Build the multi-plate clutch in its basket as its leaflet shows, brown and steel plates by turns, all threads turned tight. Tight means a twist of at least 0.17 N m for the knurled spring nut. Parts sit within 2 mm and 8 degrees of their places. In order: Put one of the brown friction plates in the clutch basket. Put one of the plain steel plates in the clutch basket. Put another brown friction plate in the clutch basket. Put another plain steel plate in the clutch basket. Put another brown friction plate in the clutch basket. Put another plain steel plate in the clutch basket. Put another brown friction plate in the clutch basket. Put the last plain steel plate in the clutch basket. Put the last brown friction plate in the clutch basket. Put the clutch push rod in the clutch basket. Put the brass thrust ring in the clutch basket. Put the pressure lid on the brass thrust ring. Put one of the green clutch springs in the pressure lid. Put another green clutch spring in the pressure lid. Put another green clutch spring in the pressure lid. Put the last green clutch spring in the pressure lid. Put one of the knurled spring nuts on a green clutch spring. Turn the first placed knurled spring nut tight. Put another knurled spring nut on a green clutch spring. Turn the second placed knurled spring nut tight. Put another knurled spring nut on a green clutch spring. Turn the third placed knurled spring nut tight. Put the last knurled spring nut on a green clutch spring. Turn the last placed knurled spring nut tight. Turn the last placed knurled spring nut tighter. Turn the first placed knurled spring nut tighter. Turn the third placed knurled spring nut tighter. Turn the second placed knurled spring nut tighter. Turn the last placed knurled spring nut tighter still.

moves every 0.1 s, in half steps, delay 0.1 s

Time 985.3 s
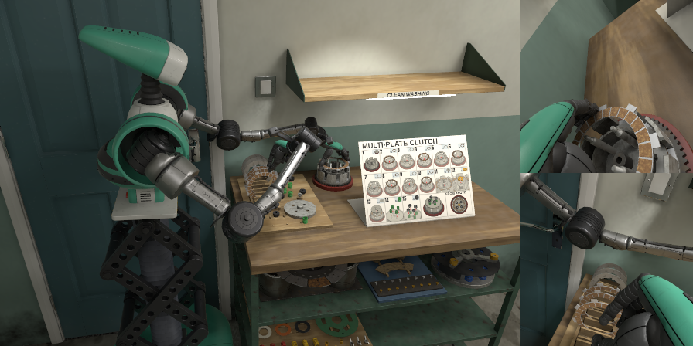C527 R506645554456589514493481598004t516533624i516560626m507543575r490540566l478539560e485644465 L576680629505600504410506458096t516521617i521385619m504387620r487384617l472393600e466642618

hold
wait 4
L500502500
hold
hold
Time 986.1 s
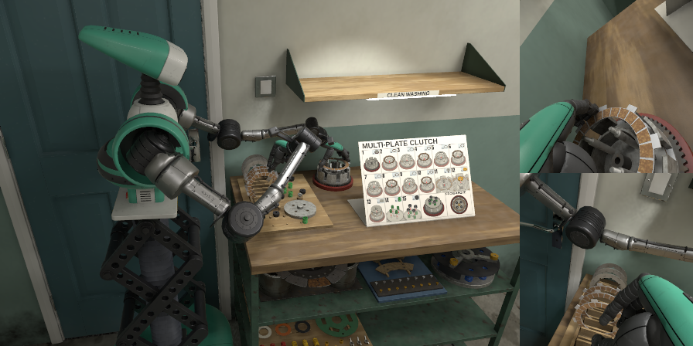C527 R506645554456589514493481598004t516533624i516560626m507543575r490540566l478539560e485644465 L576681629504600504410505458096t515522617i521385619m504387620r487384617l472393600e467641618

L499502502t500498501i500504502r501503501
L501502502502500499500t499499500i500501501r500501500
Lt500501500i500499500m500499500r500499500
Lt500501499i500499499m500498499r500499499l500498499
L499504502t499502498i500499498m500497498r500499499l500497498
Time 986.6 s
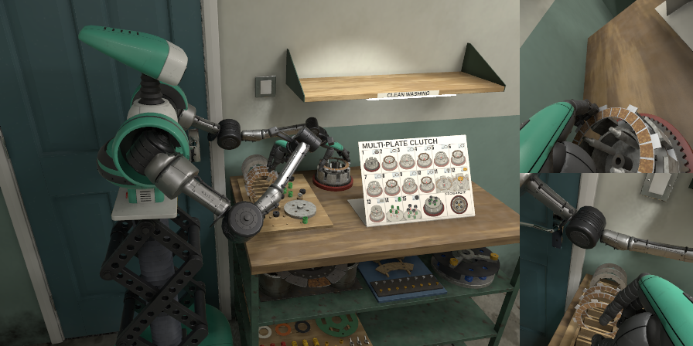C527 R506645554456589514493481598004t516533624i516560626m507543575r490540566l478539560e485644465 L576681629504600505410505458096t516523617i521384618m504387620r487383616l472393600e467641618

Lt500503498i500498498m500497498r500498498l500497498
Lt499506496i500495496m500494496r501495496l500493495
Lt498507494i500493494m500492494r501492494l499488490
Lt499506495i500495496m500493495l500492493
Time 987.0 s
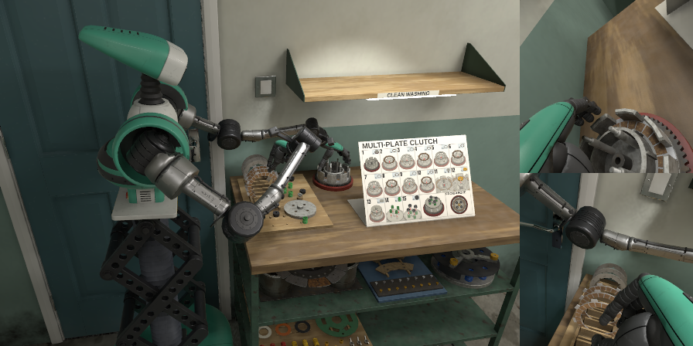C527 R506645554456589514493481598004t516533624i516560626m507543575r490540566l478539560e485644465 L576681629504600505410505458096t515528614i521381616m504383618r487380614l471388597e467641618

Lt500502498i500497498m500495497l500495495
Lt501499501
hold
hold
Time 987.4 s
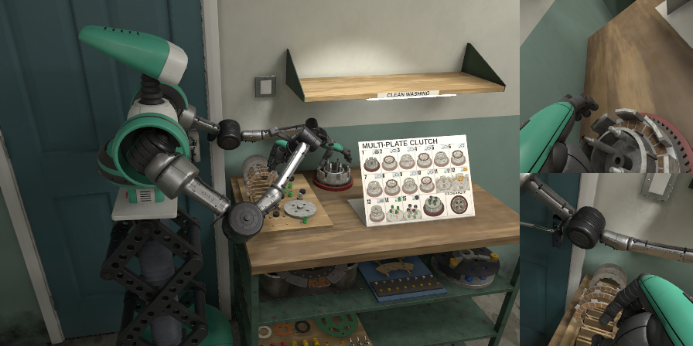C527 R506645554456589514493481598004t516533624i516560626m507543575r490540566l478539560e485644465 L576681629504600505410506458096t515532611i521375612m504375613r488374609l471379588e467641618

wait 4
Rt500501500 L501486498t500502498i500497498m500497498r500498498l499498497
L499472498
L500452494501500496500t500502498
L502436486502498492500
